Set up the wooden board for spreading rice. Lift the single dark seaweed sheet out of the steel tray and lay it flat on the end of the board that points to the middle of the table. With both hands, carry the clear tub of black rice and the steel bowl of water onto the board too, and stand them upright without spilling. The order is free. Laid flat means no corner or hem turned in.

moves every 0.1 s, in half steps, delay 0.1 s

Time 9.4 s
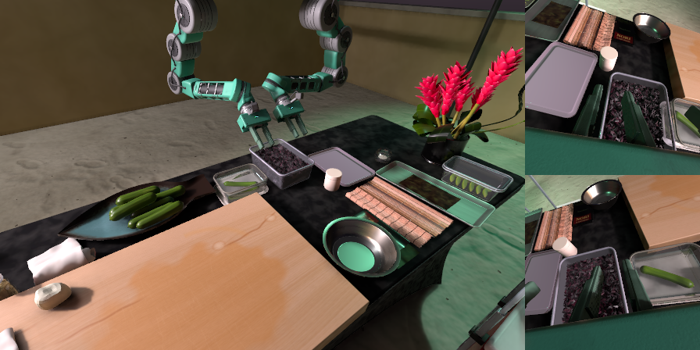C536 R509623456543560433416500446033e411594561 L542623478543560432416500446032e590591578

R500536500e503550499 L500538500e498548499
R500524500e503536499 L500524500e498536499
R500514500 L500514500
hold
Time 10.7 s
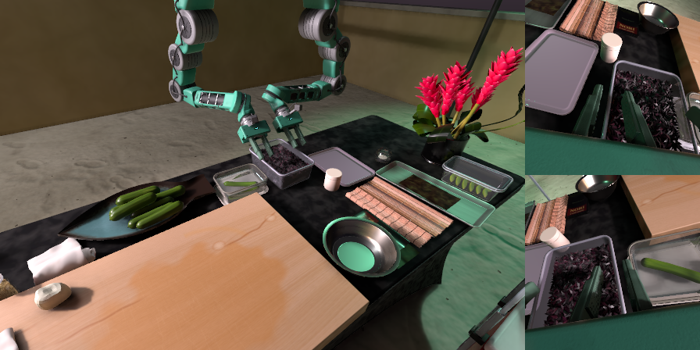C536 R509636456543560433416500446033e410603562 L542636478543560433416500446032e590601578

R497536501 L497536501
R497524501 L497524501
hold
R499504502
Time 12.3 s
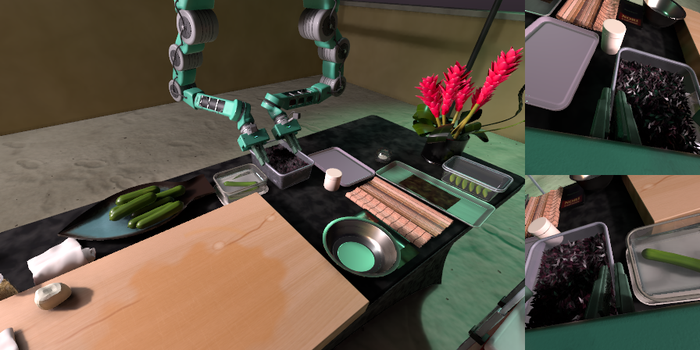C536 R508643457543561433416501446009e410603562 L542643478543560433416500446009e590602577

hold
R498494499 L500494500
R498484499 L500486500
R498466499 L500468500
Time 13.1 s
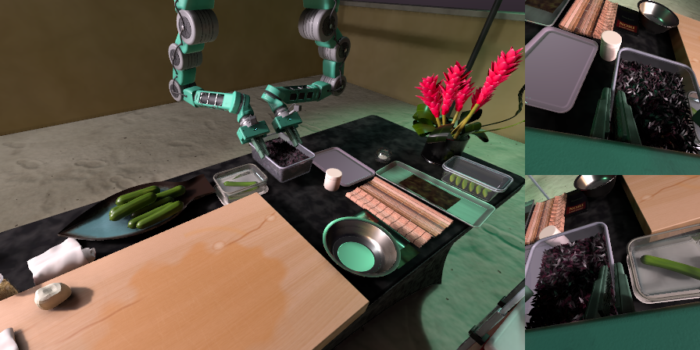C536 R508636457543561434416502446009e411603562 L541635478543560433416499446009e590601578

R499438497 L500438500
R499456497 L503456499
R499470497 L503472499
R499484497 L503486499
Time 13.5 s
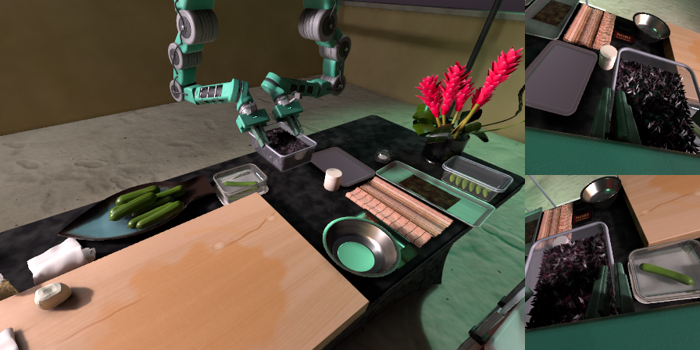C536 R508623457544561434416502446009e412603561 L541623478543560432416499446009e589600577

hold
hold
hold
B502501496
B507503485
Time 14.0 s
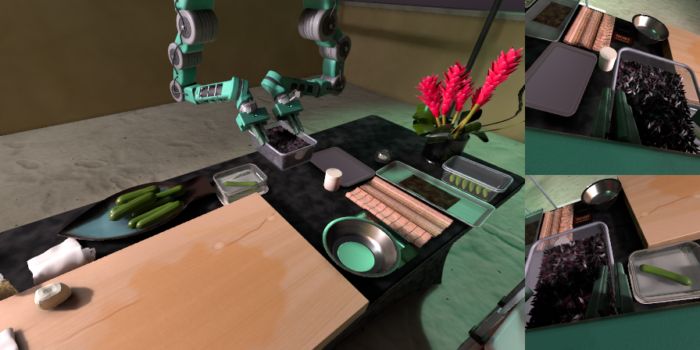C536 R508622457544561434416502446009e412603561 L541622478543560432416499446009e589600577

B515505469
R501496494 B523507453
B530509441
B534509433
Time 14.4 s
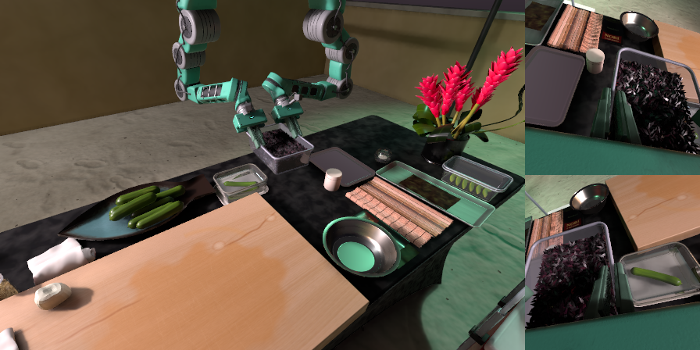C536 R502622450536561430411502455009e416603563 L538622468535560428411499455009e594600564

L501498498 B535510429
B535510430
B532509435
B527507444
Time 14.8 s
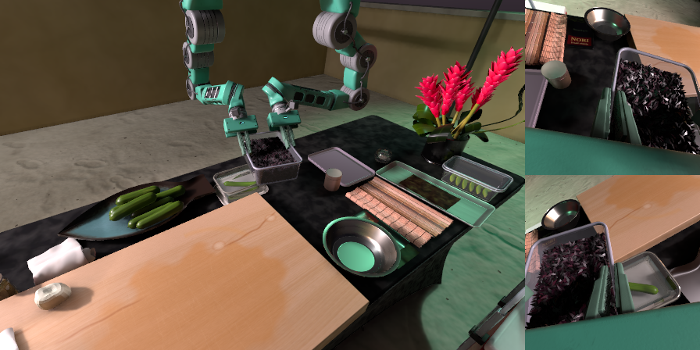C536 R490622437522561424403502474009e428603566 L528622448520560423403499474009e602600531

R497496501498502504500 B520506458
B513504473
hold
hold
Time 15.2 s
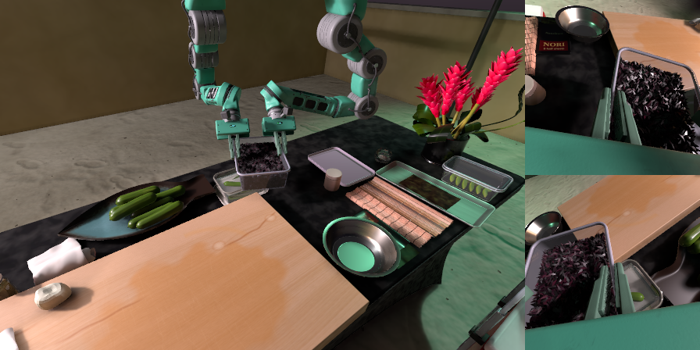C536 R481622432512561421401501485009e436603566 L520622437511560421401499485009e604600509

hold
hold
hold
hold
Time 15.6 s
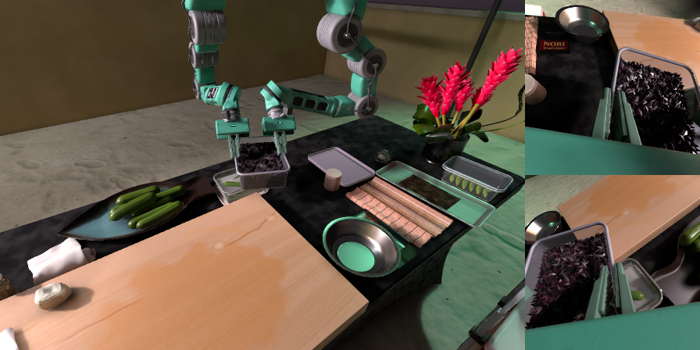C536 R481622432513561422401501485009e436603566 L521622438512560421401499485009e604600509

hold
R498498499499500502500 L498498499500500500500
R497496494499502502500 L497496494
R491496486 L490496484501502498500
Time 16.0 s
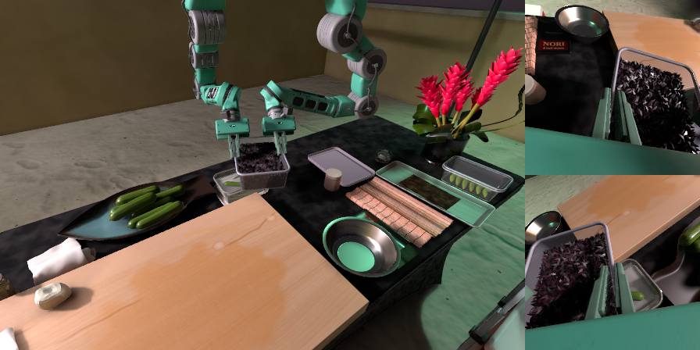C536 R481622432513561422401501485009e436603566 L520622438511560421401498485009e604600509

R480496474499504502500 L483496468501504498500
R469496459499506502500 L471496451501506498500
R458496442499510502500 L460496429499508497500
R449496428499512502500 L452496414499510497500
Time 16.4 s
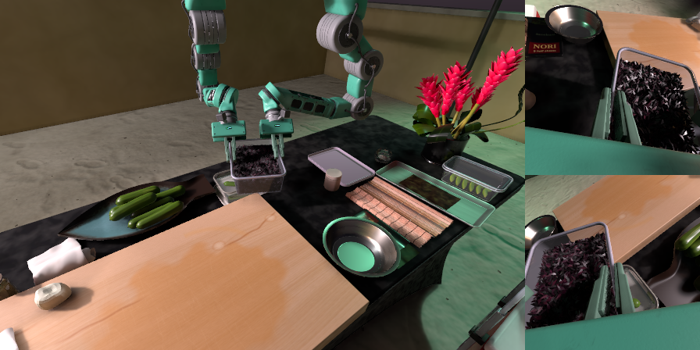C536 R477622427511561421401502488009e440605564 L516622431509560421401499488009e600602511

R443496416499514502500 L445496399498512499500
R438496411499514502500 L439496391500512500500
R436496408499516502500 L437496388501514498500
R436494408499516502500 L436494390499514497500
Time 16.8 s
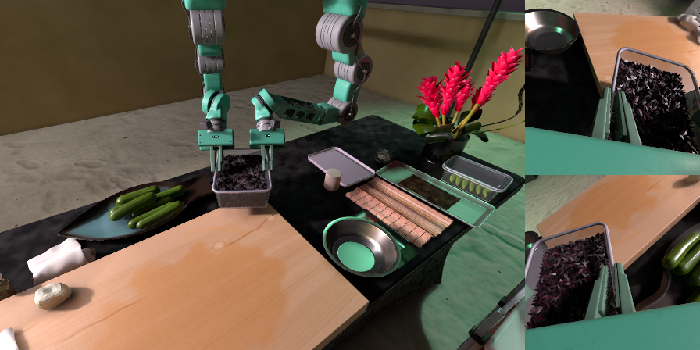C536 R468622413505561421400502495009e448611552 L507622415503560420400498495009e585608511

R434494407498516504500 L435494387499514497500
R434494407498516504500 L434496389498514499500
R434494407498516504500 L434496389501514498500
R436494408499514502500 L434496389501512498500
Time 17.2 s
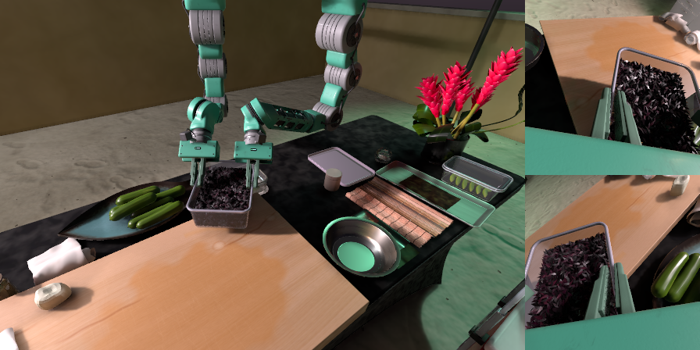C536 R453622394496561421400502506009e452614535 L493622391494560420400498506009e568610502

R436494408499514502500 L434494389501512498500
R436494408498514504500 L434494389499514497500
R436494408498516504500 L434494389499514497500
R436494408498516504500 L434494389499514497500
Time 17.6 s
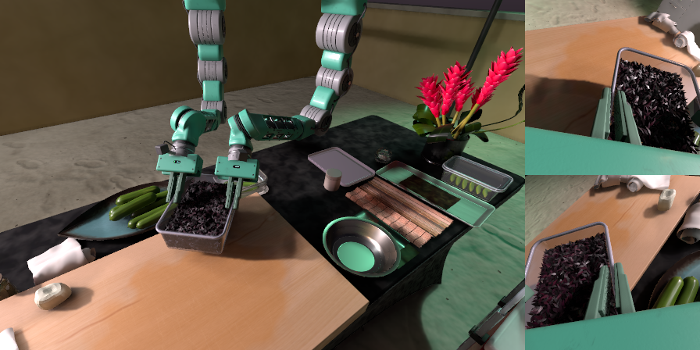C536 R441623376489561421401502515009e452613518 L480622370487560421401498515009e554609487

R436494408501514503500 L434494389501514498500
R437494408501514503500 L433494390501512498500
R437494408499514502500 L433494390499514497500
R439496409498516504500 L435496391498514499500
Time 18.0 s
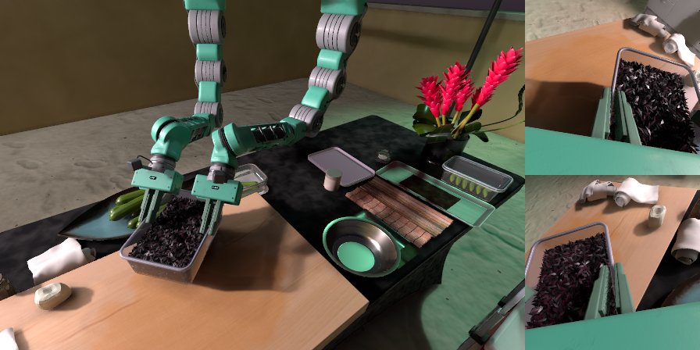C536 R430623361483561423403502523009e450609500 L469623352480560423403498523009e542601471

R443502416500514504500 L438502399499512497500
R449510426501514503500 L444510409499512497500
R457516439499512502500 L453516426499510497500
R468522454501510503500 L464524443499508497500
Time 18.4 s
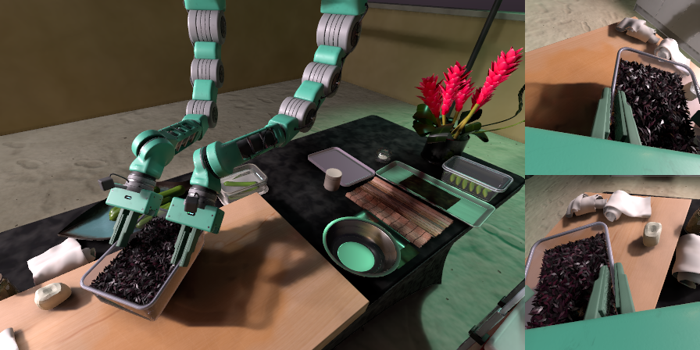C536 R419624345476561424405502532009e447602485 L457624332473560424405498532009e531589455

R480526469501506503500 L477528463501504498500
R485528481 L484528478
R491522491 L490520488499500497500
R496514495 L496514495499500497500
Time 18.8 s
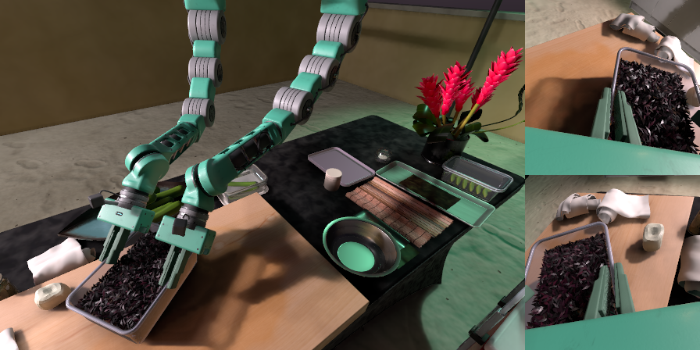C536 R414631338473561425407502536009e445597478 L451631323470560426407498536009e526578446

R498506499 L497506496
R499502497 L499504497
hold
hold
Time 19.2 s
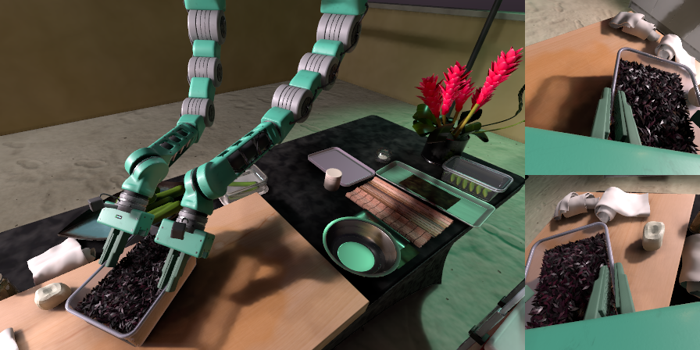C536 R414632337472560425407502536009e445597478 L451632323470560426407498537009e525575444

R500496500499500502500 L500496500
hold
hold
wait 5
R500496500499500502523 L500496500500500500523
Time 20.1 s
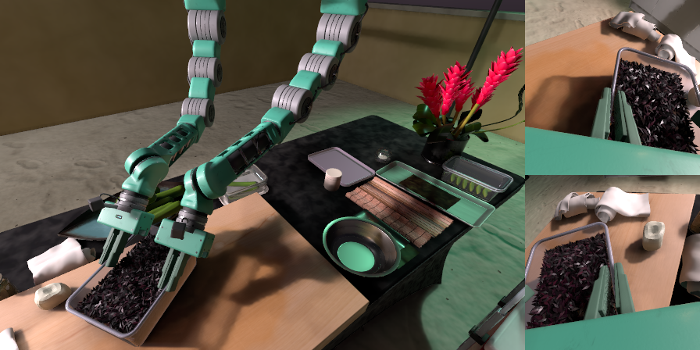C536 R414632338472560425407503536009e445597478 L451632323470560426407498536009e525576444

R499500497500500500500 L499500497
hold
hold
hold
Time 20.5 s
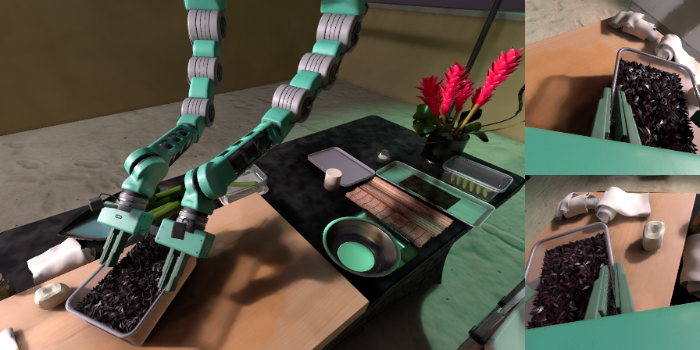C536 R414632337473560425407503536009e445597478 L451632323469560426407497537009e525575444

hold
hold
hold
hold
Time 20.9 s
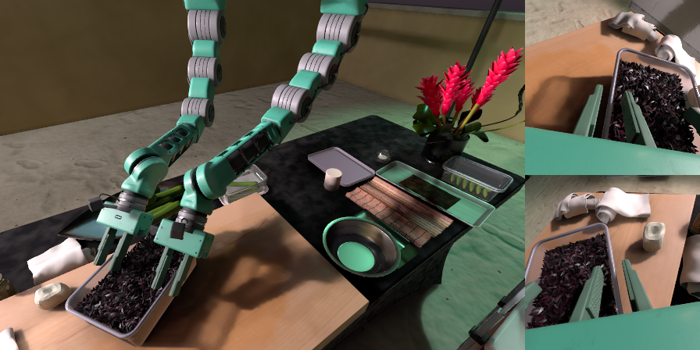C536 R414632337473560425407503536032e445597478 L451632323470560426407498536032e525575444

R500496500 L502496501
R501490503502500501500 L501490503
R500472504 L504474502498498499500
R499452506501500503500 L507454504
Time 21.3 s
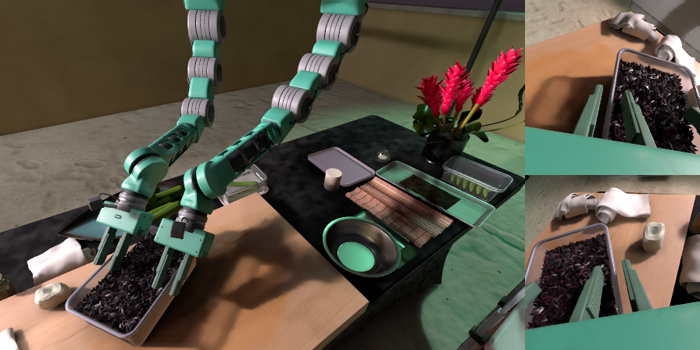C536 R414631337472561425407502536032e445597478 L451631323470560426407498536032e525576445

R499442520501502503500 L524444510500492500500
R497448539502504501500 L545446521500484500500
R496464563500504500500 L574466536501474498500
R494484585500506500500 L596482550501466498500
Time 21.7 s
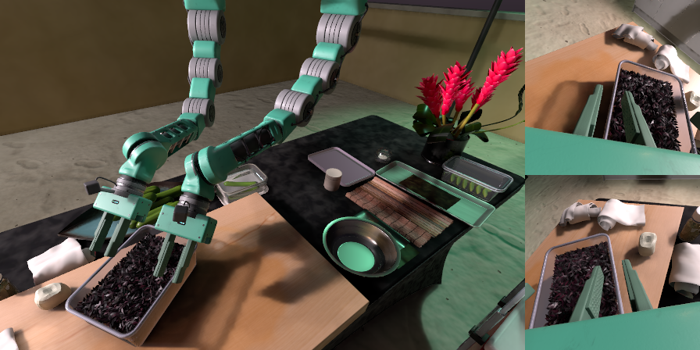C536 R414622341471561426407501537032e446598481 L455621324474560424405498531032e528582449

R492496597499506502500 L613494557501460498500
R492500602499508502500 L621500559500458500500
R492500602 L621500557500458500500
R492500602500508500500 L622498560501456498500
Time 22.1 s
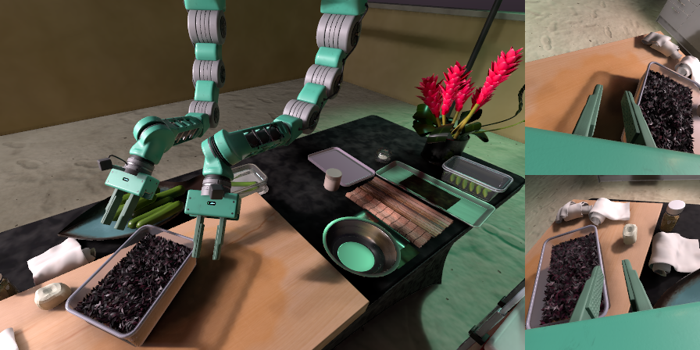C536 R413619358468560427409501541032e447606495 L475619334492560420400499509032e536593460

R492500602502508501500 L620498560499456497500
R491502604501508503500 L621500561499456497500
R491500604501506503500 L621500561501458498500
R491504604499506502500 L620500563501458498500
